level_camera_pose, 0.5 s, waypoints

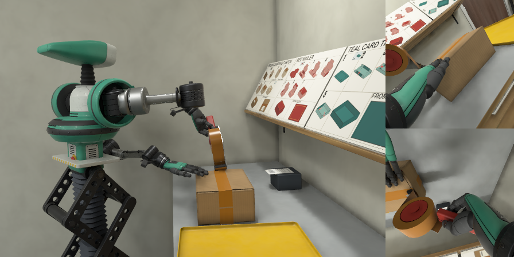R 86 225 1489, 76 29 -58, 1 89 46, 16, tips 18 31 124, 22 63 127, 4 61 125, -12 50 119, -27 56 109. L -49 433 1318, 38 91 -15, -84 41 35, 30, tips 55 -104 74, 27 -144 96, 4 -154 102, -18 -145 98, -40 -123 86. Base. Camera 503, -1 14 99, 100 6 0
R522556622576529442501589546016t500500500i500500500m500500500r500500500l500500500 L488608580538591485416541535030t500500500i500500500m500500500r500500500l500500500 B500500500

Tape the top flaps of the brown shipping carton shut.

R519564634579513439499598520000t499528489i498478491m500492496 L487611580534593487414536535015t501501501i500504504m500511511r500502502l500501501
